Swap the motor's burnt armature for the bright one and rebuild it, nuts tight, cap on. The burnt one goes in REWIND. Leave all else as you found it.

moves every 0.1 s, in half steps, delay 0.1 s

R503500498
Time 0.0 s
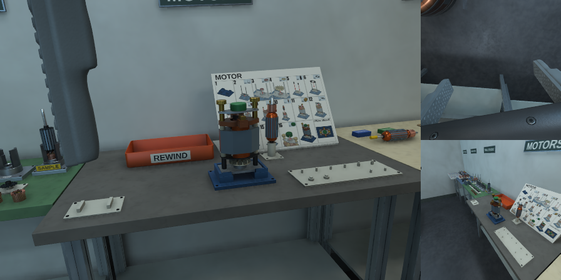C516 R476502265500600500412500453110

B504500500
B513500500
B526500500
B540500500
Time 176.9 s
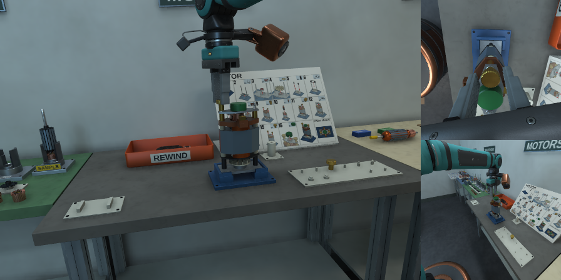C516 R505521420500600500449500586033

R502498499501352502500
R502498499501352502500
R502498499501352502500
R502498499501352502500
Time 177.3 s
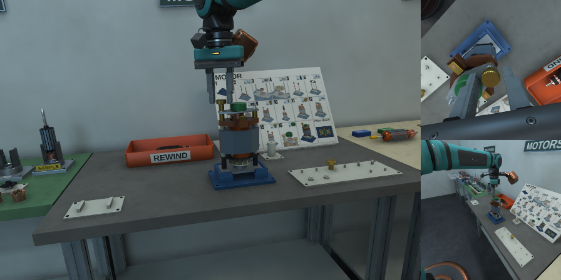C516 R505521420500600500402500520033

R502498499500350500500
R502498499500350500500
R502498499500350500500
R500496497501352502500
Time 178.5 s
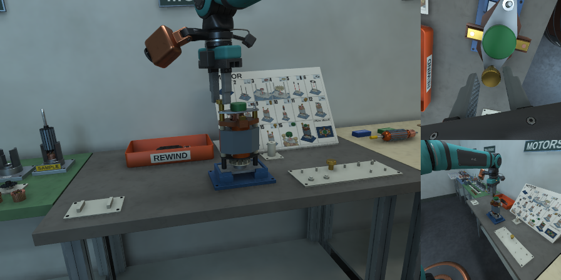C516 R505521420500600501567500426033

R502498499498534501500
R502498499500606500500
R502498499500638500500
R502498499500648500500
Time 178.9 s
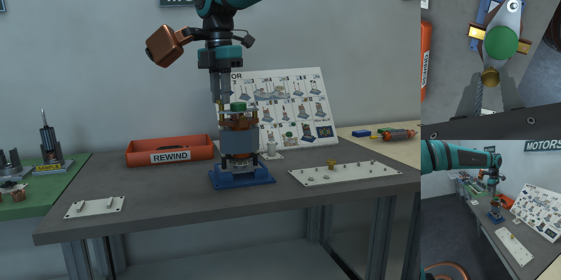C516 R505521420500600500557500418023

R502498499500650500500
R502498499500650500500
R502498499502650499500
R502498499502648499500
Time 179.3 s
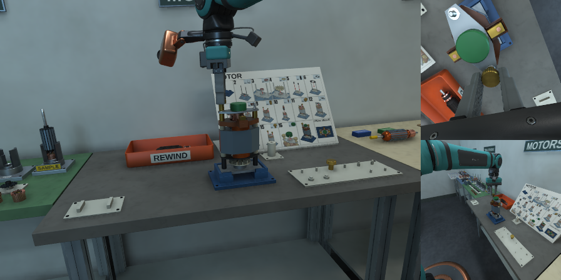C516 R505521420500600500477499403023

R502498499502648499500
R502498499502648499500
R500498497502650499500
R500498497502650499500
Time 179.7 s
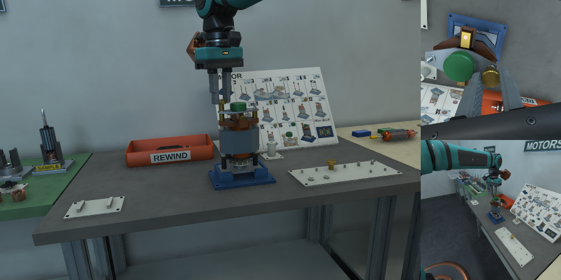C516 R505521420500600500412500452023

R500498497500650500500
R502498499500648500500
R502498499500648500500
R502498499500648500500
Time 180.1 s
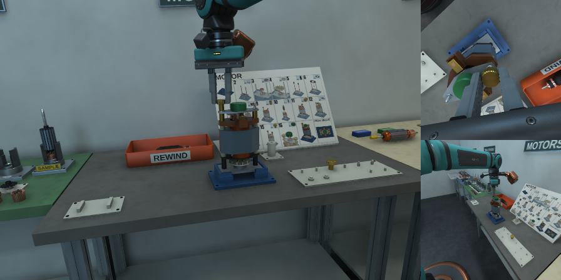C516 R505521420500600500406500533023

R500498497500650500500
R500498497500650500500
R500498497500650500500
R500498497498648501500
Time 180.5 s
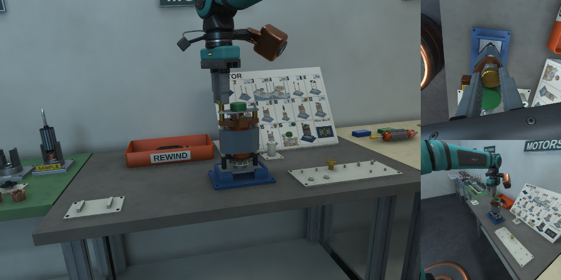C516 R505521420500600501461499592023

R500498497498648501500
R502498499498648501500
R502498499498642501500
R502498499498604501500
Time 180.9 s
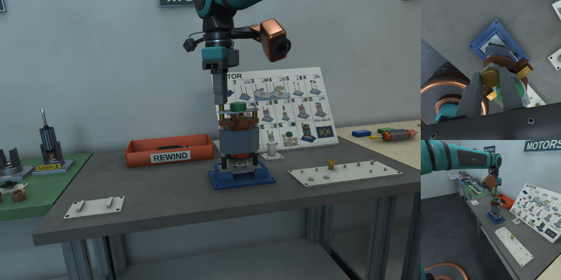C516 R505521420500600500542500591023

hold
hold
hold
hold
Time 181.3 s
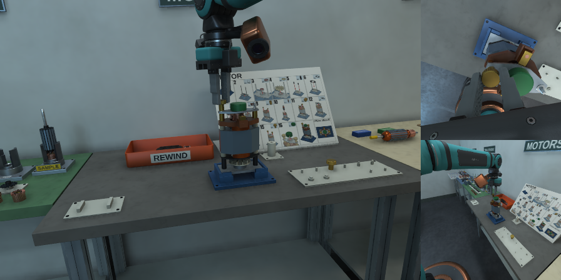C516 R505521420500600500570500571023

hold
R499498498500454500510
R499498498500408500500
R500498497500370500500
R502498499500356500500
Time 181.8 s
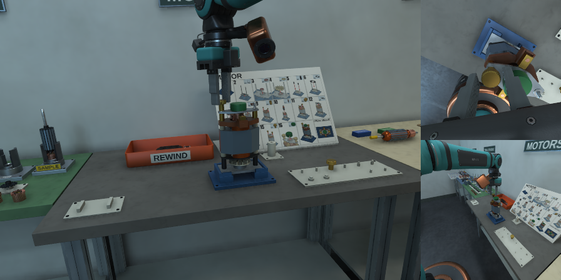C516 R505521420500600500556500583033

R502496499500352500500
R502496499500352500500
R502498499501352502500
R500498497501352502500
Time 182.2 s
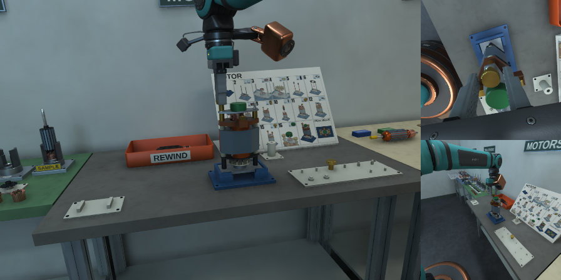C516 R505521420500600499479501598033

R500498497503350500500
R500498497503350500500
R502498499503352500500
R502498499500352500500
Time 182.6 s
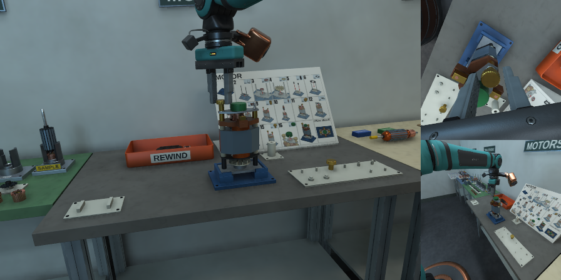C516 R505521420500600500413500549033

R502496499500352500500
R502496499500352500500
R502498499501352502500
R502498499501352502500
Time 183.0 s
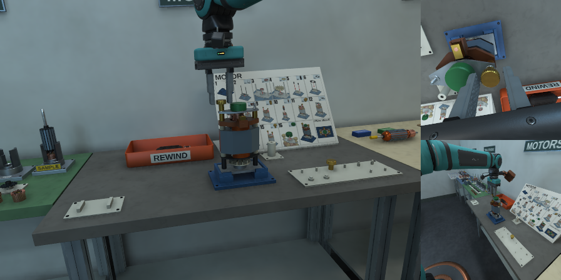C516 R505521420500600500402500479033

R502498499501352502500
R502498499500352500500
R502498499500352500500
R500498497500352500500
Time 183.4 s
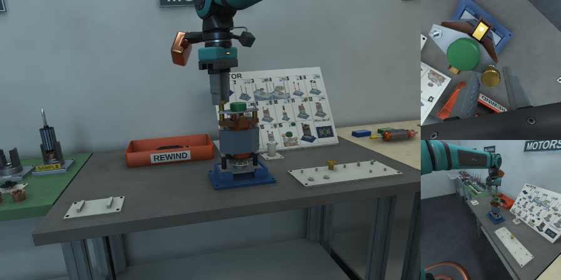C516 R505521420500600501459501409033

R500498497498352501500
R502496499498352501500
R502496499500352500500
R502498499500350500500
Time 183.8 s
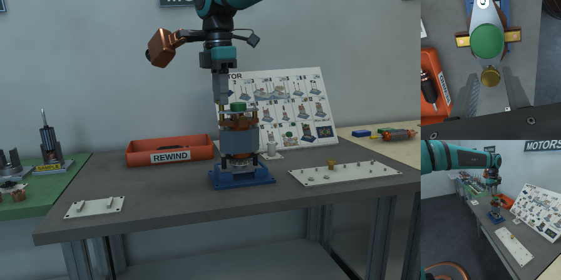C516 R505521420500600501530501405033

R500498497500350500500
R502498499499352498500
R502498499499352498500
R502498499499360498500
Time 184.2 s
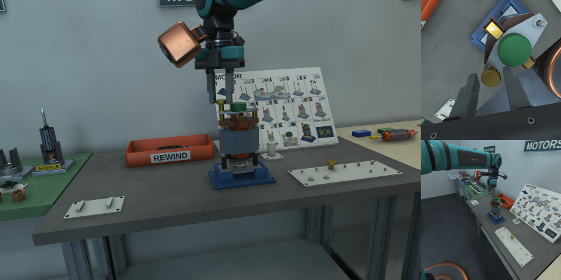C516 R505521420499600500595501468033

R502498499500398500500
R502498499500442500500
hold
hold
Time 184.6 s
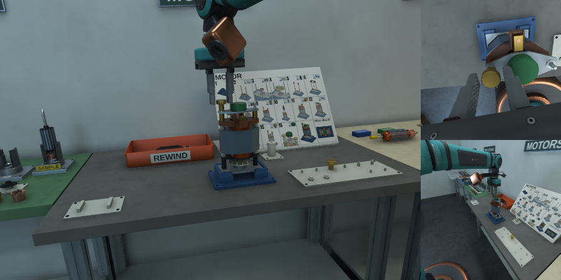C516 R505521420499600500595501531033

hold
hold
R500496497500546500479
R500496497500590500500
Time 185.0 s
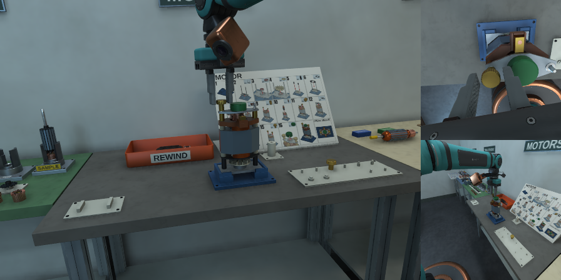C516 R505521420500600500594500533033

R500498497500628500500
R500498497500640500500
R500498497500642500500
R500498497500642500500
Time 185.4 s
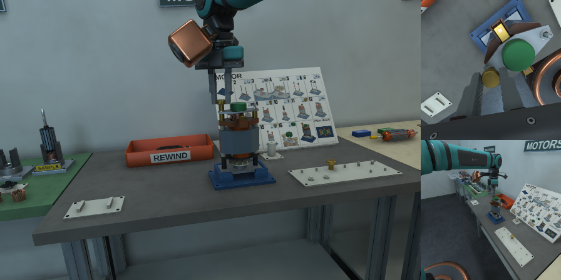C516 R505521420500600500594500467023

R500498497500642500500
R500498497500644500500
R500498497500644500500
R500498497500644500500
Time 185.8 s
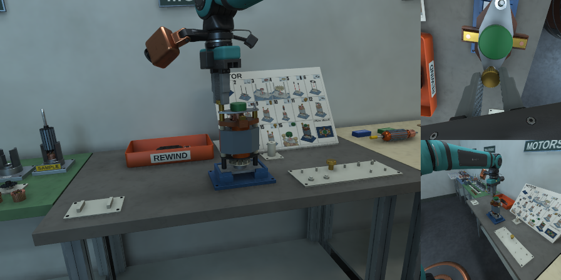C516 R505521420500600500542500409023

R500498497500642500500
R500498497500642500500
R502498499500642500500
R502498499500644500500
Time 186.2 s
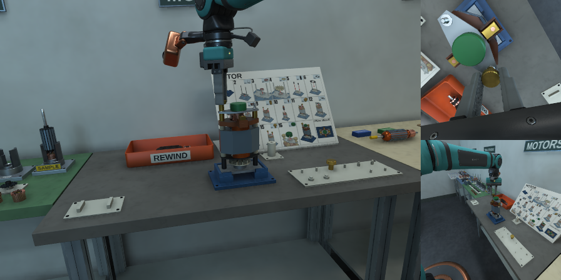C516 R505521420500600500464500407023

R502498499500644500500
R500498497502644499500
R500498497502644499500
R500498497502644499500
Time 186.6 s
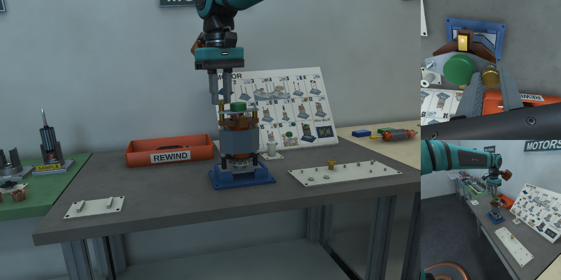C516 R505521420500600500408500461023

R502498499500644500500
R500498500500646500500
R500498500500646500500
R502498499500640500500
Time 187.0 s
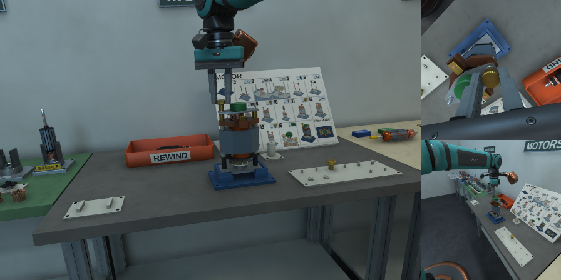C516 R505521420500600500408500538024

R500498497500602500500
hold
hold
hold
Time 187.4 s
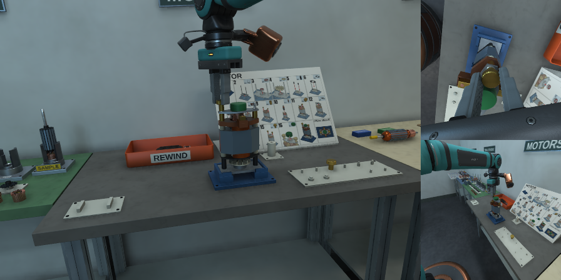C516 R505521420500600501439500579024

hold
hold
R502498499498530501500
R502498499498554501500
R502498499500554500500
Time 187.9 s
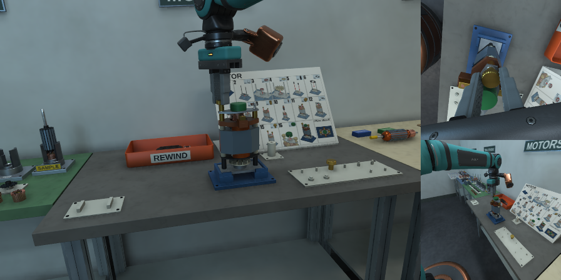C516 R505521420500600501440500580024

hold
hold
hold
hold
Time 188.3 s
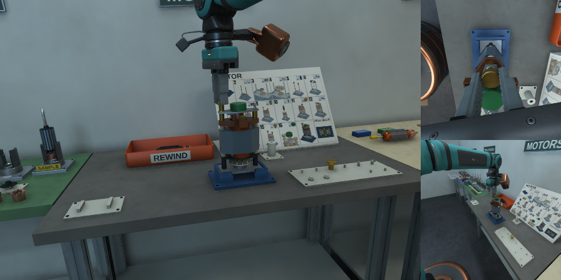C516 R505521420500600500462500593023

hold
R502498499500500500511
hold
hold
hold
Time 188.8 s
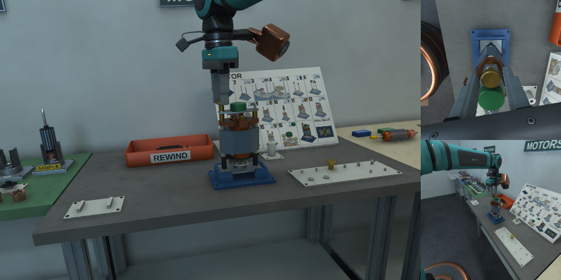C516 R505521420500600500462500593034

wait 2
R500484497501494502500
R503468498501488502500
R516444498500474500500
R533430501500464500500
